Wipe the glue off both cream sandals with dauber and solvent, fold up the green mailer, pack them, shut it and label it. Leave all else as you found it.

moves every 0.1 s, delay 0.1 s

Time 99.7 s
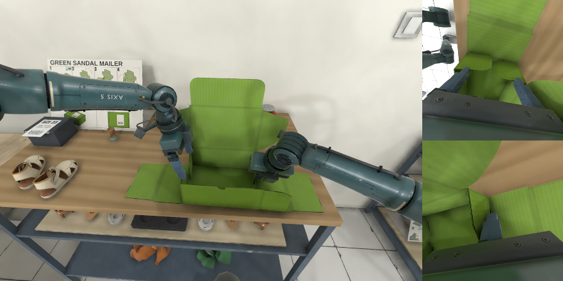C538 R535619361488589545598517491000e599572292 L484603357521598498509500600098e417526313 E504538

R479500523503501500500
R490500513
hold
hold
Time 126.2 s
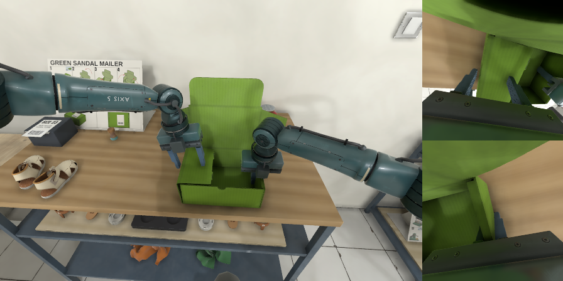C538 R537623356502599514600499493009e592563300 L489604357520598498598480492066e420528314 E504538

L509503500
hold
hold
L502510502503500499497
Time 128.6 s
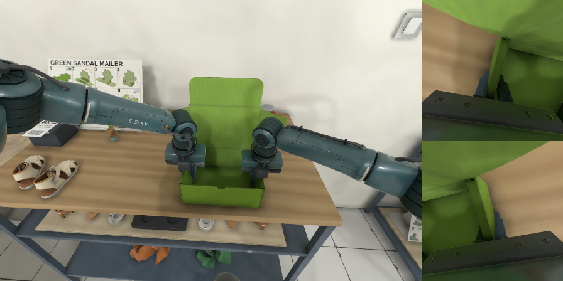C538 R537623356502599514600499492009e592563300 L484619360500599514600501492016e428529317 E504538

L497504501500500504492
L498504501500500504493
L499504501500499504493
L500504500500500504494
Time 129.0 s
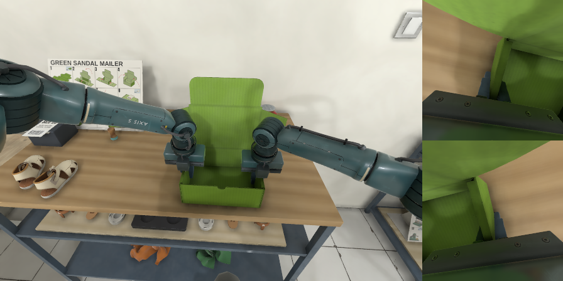C538 R537623356502599514600499492009e592563300 L483619360500599514600502492010e428529317 E504538

L501504500500500503495
L501504500500500503497
L501505501500500504500
L501506501
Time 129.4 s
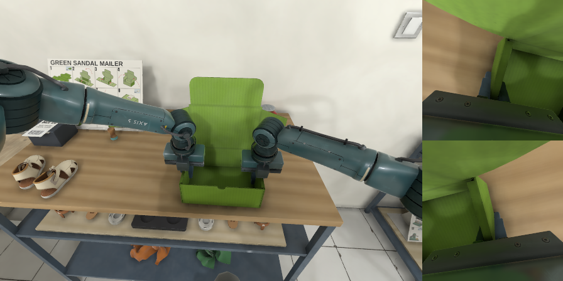C538 R537623357502599514600499492009e592563300 L483619360499599514600502492010e428529317 E504538

L501510501500500504505
L501515501
L501518500500500503505
L501520500
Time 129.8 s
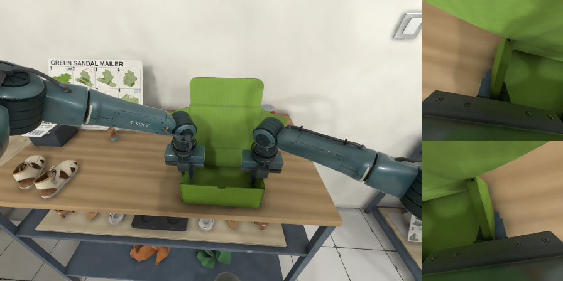C538 R537623357502599514600499492009e592563300 L483621361499599515600502492011e429530317 E504538

L501520499
L501523499
L501523499
L500522499500500504505e508513503
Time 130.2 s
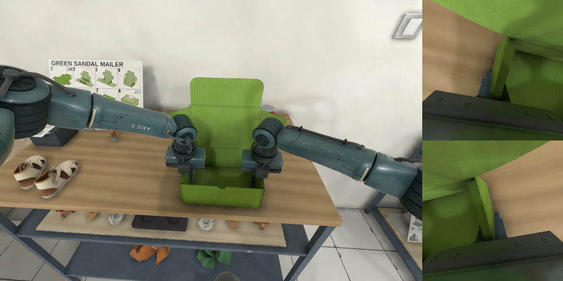C537 R537623357502599514600499492009e592563301 L484622362499599515600502492010e429532318 E504538

L501516499500500502500e502513502
L502509499499500500500e499509501
L502507499e499505500
hold
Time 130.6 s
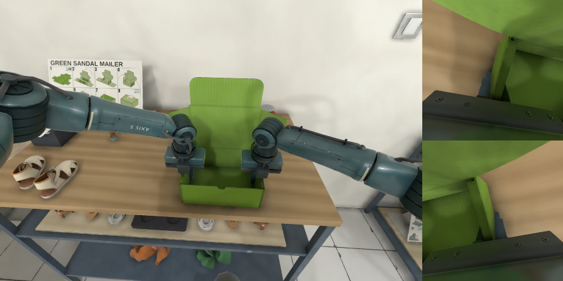C538 R537623357502599514600499492009e592563300 L483622361500599513600501492010e427534317 E504538

L502506500501501500505
hold
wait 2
R500503500500500500500 L502503500501501500490
R501500501500500501521 L503500500501501499520
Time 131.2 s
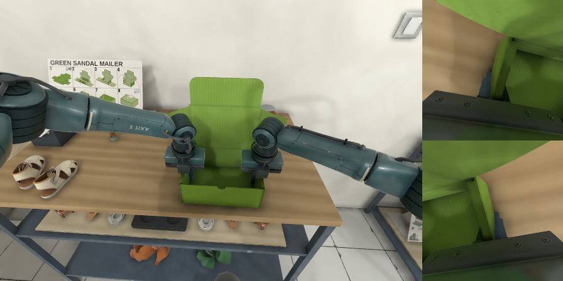C538 R537623356502599514600499492010e592563300 L484622360501599513600500492010e427534317 E504538

R501497501 L503497500
R500492500 L501493500
R499474498 L500474499
R499455495 L499455495
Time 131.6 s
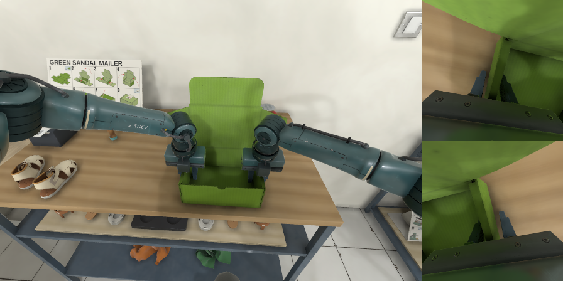C538 R537618356501599513600500492030e593561299 L484617360501599514600500491030e425531316 E504538

R500445493 L499445493
R501448493500499500520 L497449493500499500540
R506461496500493500500e509480499 L490468496499492499540e489480491
R511475498500486500500e511486496 L483487497499485499540
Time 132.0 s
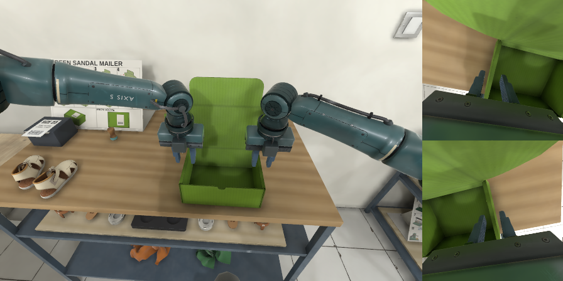C538 R538597354500599514600500496039e596552300 L482597357501599514600500496043e420520312 E504538

R514484499500482500500e514490493 L479498498499482500532
R515486500500481500500 L478501499499481500500
R516486500500481500500 L477502499499481499500
R515486500500481500500 L477501498499481499500
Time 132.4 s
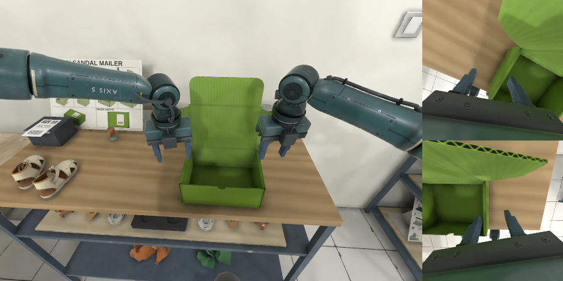C538 R544590353496599514597500524050e602548297 L473596357498599513597499524075e414518309 E504538

R515486500500481500500 L477501498499481500500
R516486500500481500500 L477501499499480500500
R516486500500481500500 L477502499499480499500
R516486500500481500500 L477502498500481499500
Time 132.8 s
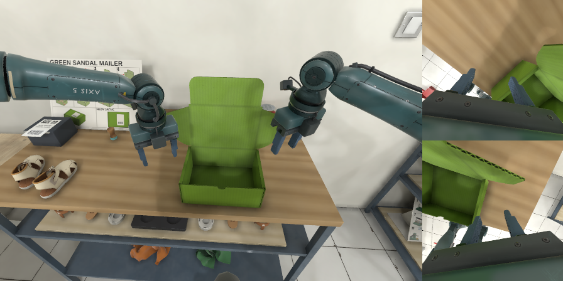C538 R552583353492599512585500553050e606546294 L461597356496599510584498554075e409518307 E504538

R516486499500481500500 L477501498500481500500
R516486499500481500500 L478501498499481500500
R516486500500481500500 L478501498499481499500
R515486500500480500500 L477501498499481499500e485505492
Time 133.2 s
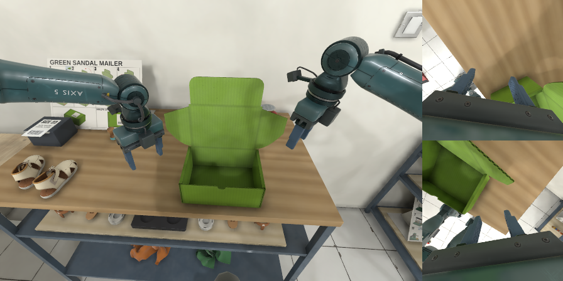C538 R558577353489599510569500572050e609543292 L453597355494600508568498573075e403518303 E504538

R515486499500480500500 L477501498499481500500e486507493
R516486499500481500500 L478502498499481500500
R516486499500481500500 L478502498499481500500
R516485499500481500500 L477501499500481499500
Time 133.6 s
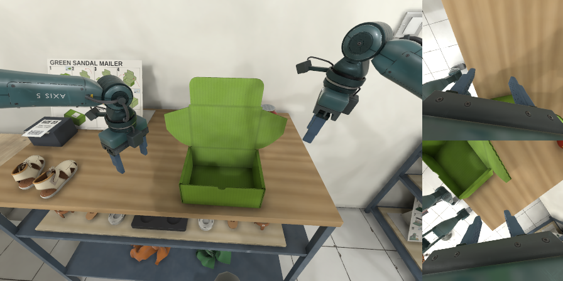C538 R565571353486599506545501589050e611541290 L443598354493600504545499590075e397521300 E504538

R516485499501481500500 L478500498500481499500
R516486500501481500500 L478501498499481500500e487508491
R516486500500481500500 L478501498499481500500e488509492
R515487499500482500500e502487498 L477502498499481500500e489508492
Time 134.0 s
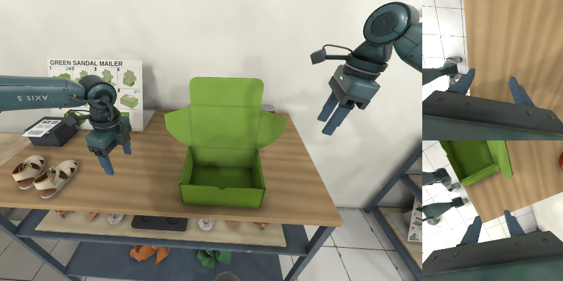C538 R572565353485599503518500598050e612538289 L434598354493600502517500599075e392523296 E504538

R509492499500489500500e502489497 L478501498500481499500e490505492
R504497500500496500500 L478501498501481499500e490502490
L478501499501481499500
L478501499500481500500
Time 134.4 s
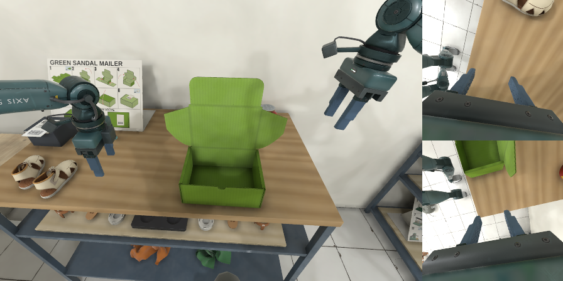C538 R574563352484599501508500600050e612535289 L424598353494600500489499599075e388525292 E504538

L478501499500481500500
L478501499501481499500e489510490
L477501498501481499500e488510488
L477501498501481500500
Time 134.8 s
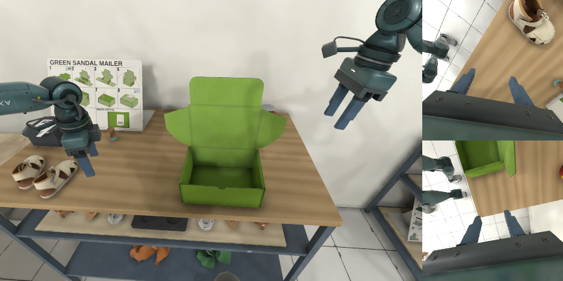C538 R574563352485599501508500600050e613536289 L414599353495600499461499592075e383528288 E504538

L478501499501481500500
L479501499500481499500
L478501498500481499500
L478501498501481500500
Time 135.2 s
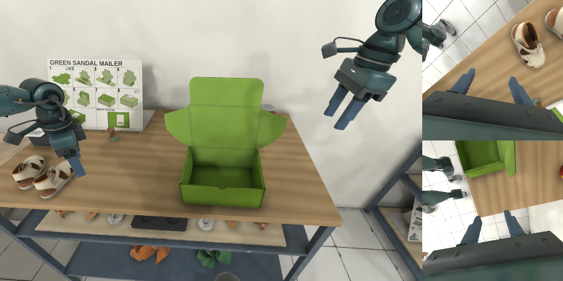C538 R574563352485599501508500600050e613536289 L404599352497600499434499575075e380529284 E504538

L478501498501481500500
L478501499501481499500
L478501499500481499500
L478501499500481500500
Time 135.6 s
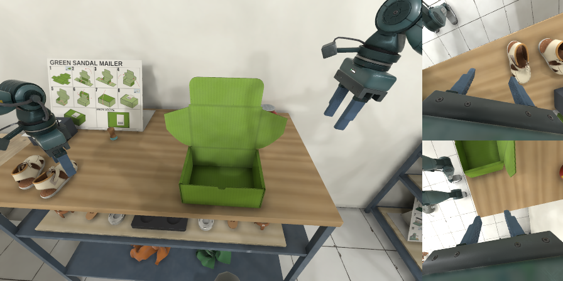C538 R574563352485599501508500600050e613536289 L395600352498600499417499556075e378531281 E504538

L478501499501481500500
L478501499501481500500
L478500499501481499500
L478500498501481499500
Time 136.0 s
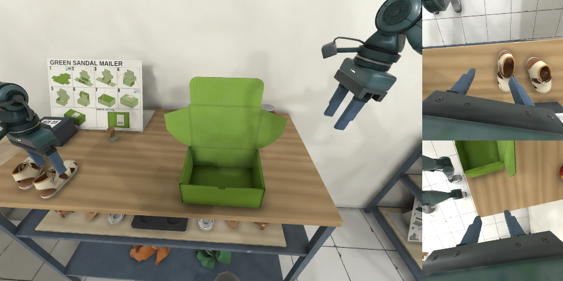C538 R574563352485599501508500600050e613536289 L386600351499600499405499530075e376532278 E504538

L478501498501481500500
L480501499500482500500
L487501500500489500500
hold
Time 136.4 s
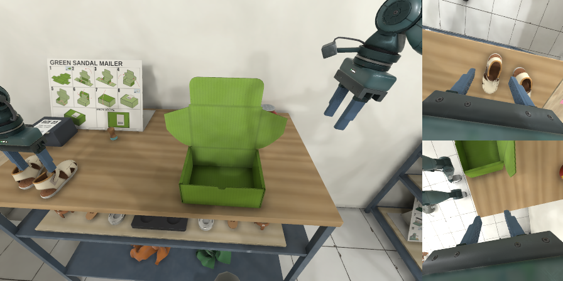C538 R574563352485599501508500600050e613536289 L378600351500600500400500506075e376533277 E504538

hold
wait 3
R499499499 L500499499
hold
L500499499
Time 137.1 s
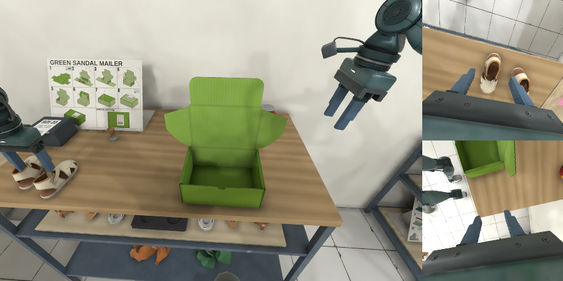C538 R574563352485599501508500600050e613536289 L378600351500600500400500506075e375533276 E504538

hold
hold
L502514501500496500500
L503528503500494500500
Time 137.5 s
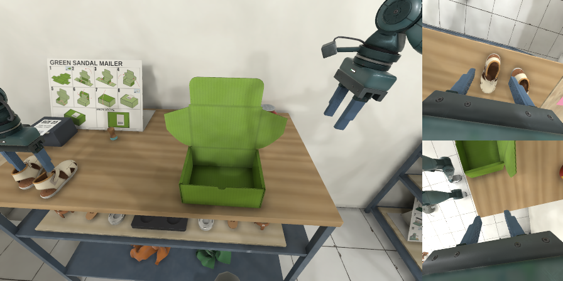C538 R574563352484599501508500600050e612536289 L378602351500600500400500504075e375534277 E504538

L502532502500495500500
L501528501
L501526500
L500524500
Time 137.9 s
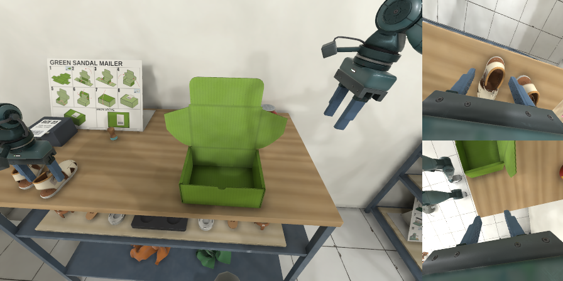C538 R574563352485599501508500600050e613536289 L379615351500600500400500500075e377537280 E504538

L500515500
L500505500
hold
L500500500500500500460
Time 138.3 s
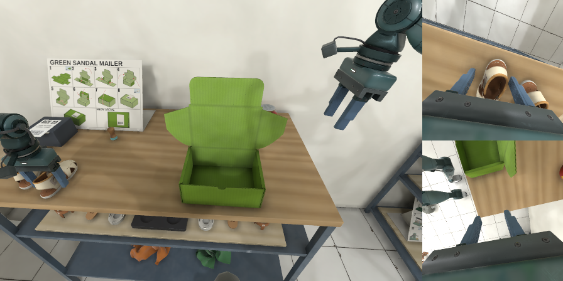C538 R574563352485599501508500600050e613536289 L379619351500600500400500500075e377538281 E504538

L500500500500500500460
L500500500500500500460
L500500500500500500460
L500500500500500500460
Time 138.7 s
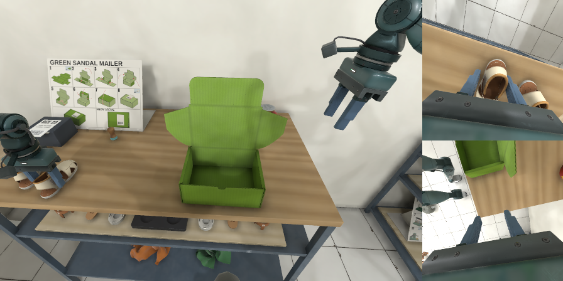C538 R574563352485599501508500600050e613536289 L379619351500600500400500500045e377538281 E504538

L500500500500500500460
L500500500500500500490
L500500500500500500490
L500500500500500500490
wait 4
L505481500500501500500
L512464501500504500500
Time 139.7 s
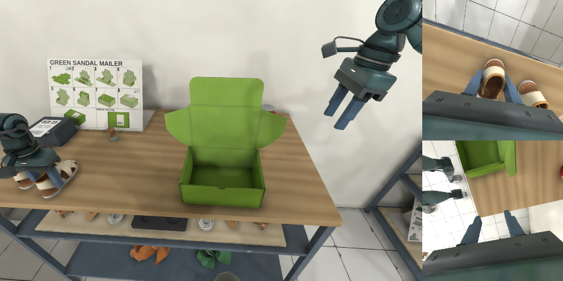C538 R574563352485599501508500600050e613535288 L380616351500600500400500500044e377537280 E504538

L526465502501510500500
L539478502501515501500
L546485504501518502500
L548487504502518501500
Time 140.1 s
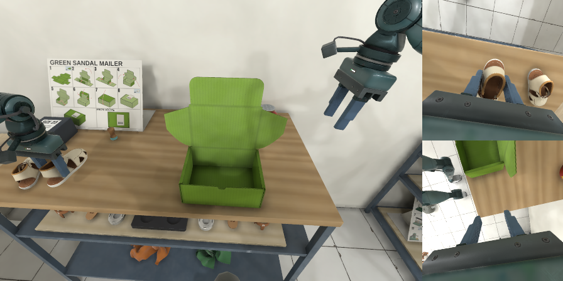C538 R574563352485599501508500600050e613535289 L394605352498600502402498520044e377534280 E504538

L548487503502518501500e508489511
L549487503501518501500
L549487504501518501500
L549488504501518501500
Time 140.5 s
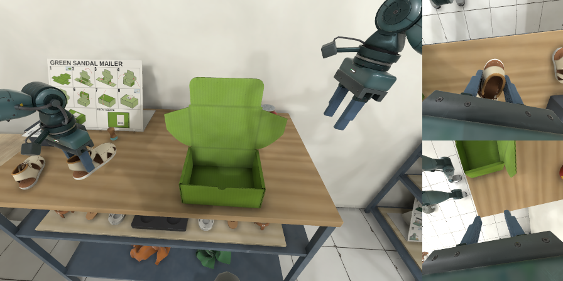C538 R574563352485599501508500600050e613536289 L415599353497600505411495545044e381530286 E504538

L548487503502518501500
L549487503502518501500
L549487503502518501500
L549487503501519501500e524488521
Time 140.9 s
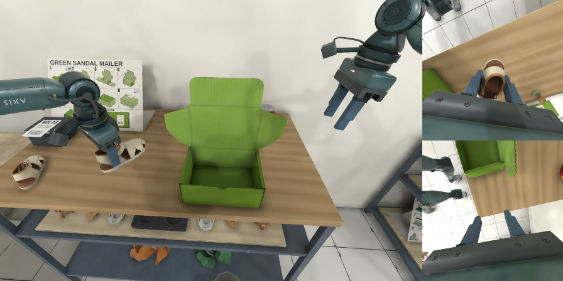C538 R574563352485599501508500600050e613536289 L439593355497600508429492570044e389527294 E504538

L549487503501518501500e525488520
L549487504502518501500e527490520
L547489504502518501500e527493519
L546490504502518501500e528494518
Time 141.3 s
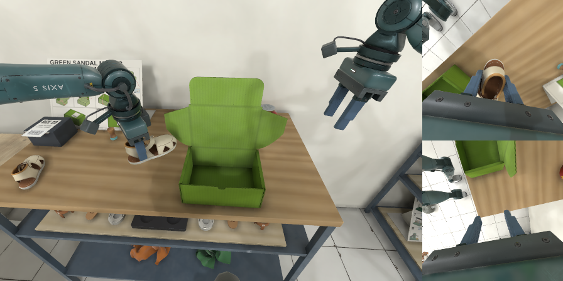C538 R574563352485599501508500600050e613535289 L457588356497599511448489585044e401522303 E504538

L545492503501518501500e529493516
L544494503502518501500
L547496503502517501500
L551498503502517501500
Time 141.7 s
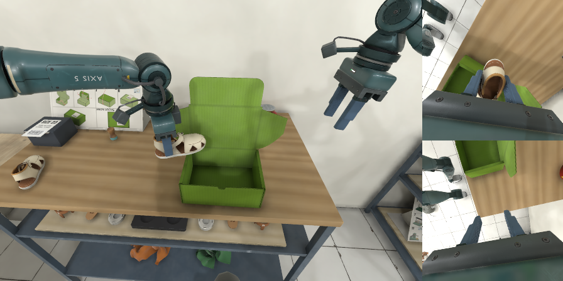C538 R574563352485599501508500600050e613536289 L477586357498599514472486595044e414520310 E504538

L552502503502517501500
L551505503502518501500
L550507503502518501500
L547507503501517501500
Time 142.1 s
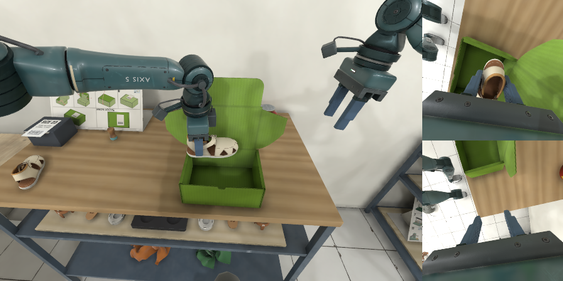C538 R574563352485599501508500600050e613535289 L499588358500599516499484599044e432522316 E504538

L530504502501511501500
hold
hold
hold
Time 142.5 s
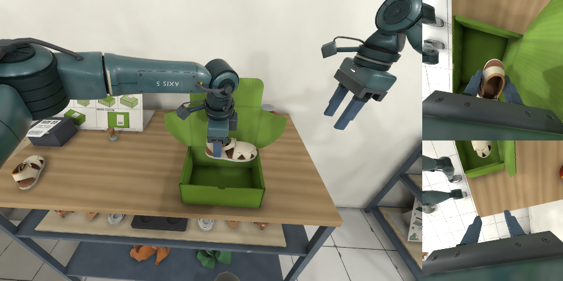C538 R574563352485599501508500600050e613536289 L507589358501598517508483598044e439524317 E504538

L500500500
hold
L499509501
L498525502
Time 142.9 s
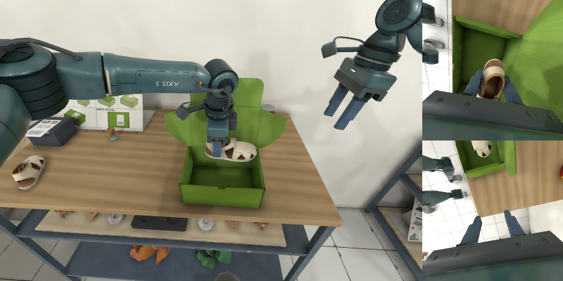C538 R574563352485599501508500600050e613536289 L506590359501598517508483598044e439524317 E504538

L498538504
L498541504e503518503
L498538504
L499532503
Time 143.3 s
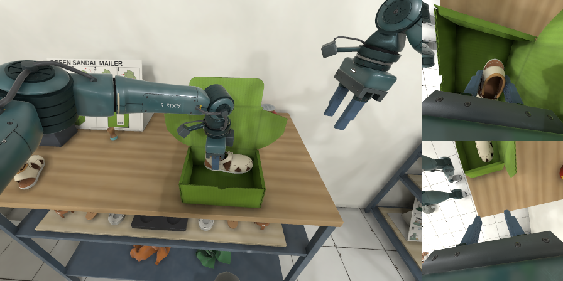C538 R574563352485599501508500600050e613535289 L505608360501599517508483598044e440532319 E504538

L500527502
L500522502
L500515502
L500506501
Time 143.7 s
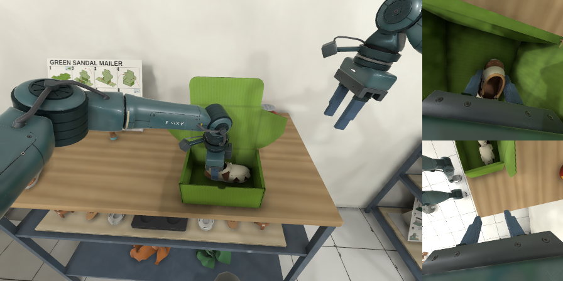C538 R574563352485599501508500600050e613535289 L506616361501599517508483598044e441537319 E504538

hold
hold
L500500500500500500512
hold
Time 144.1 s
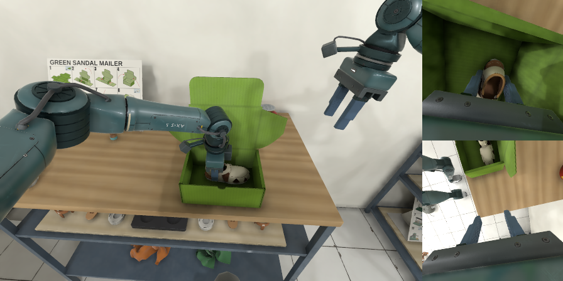C538 R574563352485599501508500600050e613535289 L506616361501599517508483598045e442538319 E504538

hold
hold
L500487498
L500465496
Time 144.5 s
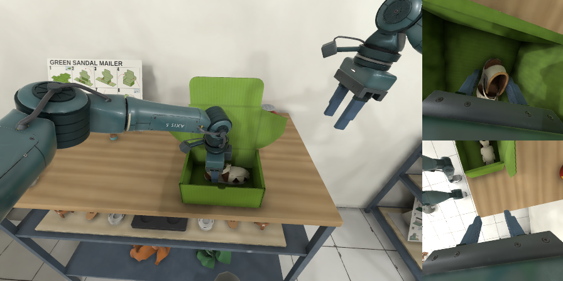C538 R574563352485599501508500600050e612535288 L506612360501599517508483598056e441537319 E504538

L495451495500499500519
L488452493500496499500
L476463492500491498500
R500500500 L461477490500486498500
